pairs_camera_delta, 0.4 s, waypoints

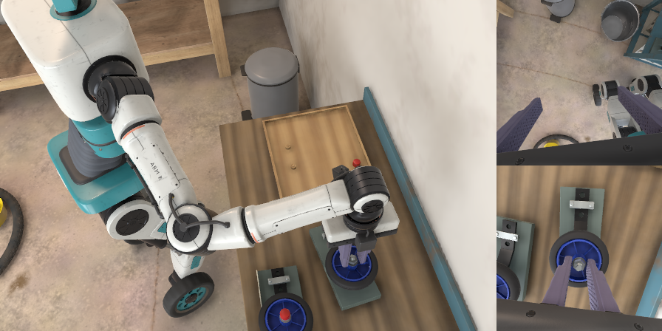R 217 191 941, 10 59 80, 98 -21 3, 25. L -333 -548 1376, 10 59 80, 57 62 -53, 128. Base. Camera 994, -10 -59 -80

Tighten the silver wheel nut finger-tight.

R: position x=+0 y=+0 z=+0 rotation rx=-5.0 ry=-29.4 rz=-40.1 | L: position x=+0 y=+0 z=+0 | base forward=+0 left=+0 turn_left=+0.0
